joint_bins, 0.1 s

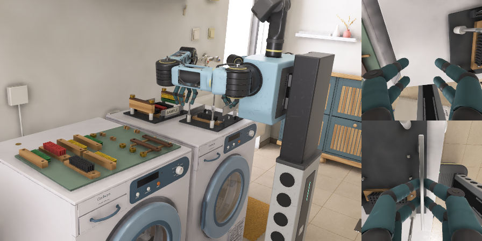R joints 79 77 -80 134 -93 93 53, 352 -269 959, -1 -3 -100, -100 -4 1, 0, tips 19 -8 130, 19 8 131, -19 8 131, -19 -7 131. L joints 88 12 -83 85 -92 97 -26, 462 -15 997, 0 0 -100, -16 -99 0, 42, tips 18 29 131, 19 -29 131, -19 -30 131, -19 30 131. Torso joints 700. Base. Camera -480 1296 1420, 56 -77 -30, -79 -60 6

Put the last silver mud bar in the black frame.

125 127 126 128 124 126 129 0 128 128 128 128 128 128 128 128 128 128 128 128 128 128 128 128 128 128 128 97 128 128 128 128 128 128 128 128 128 128 128 128 128 128 128 128
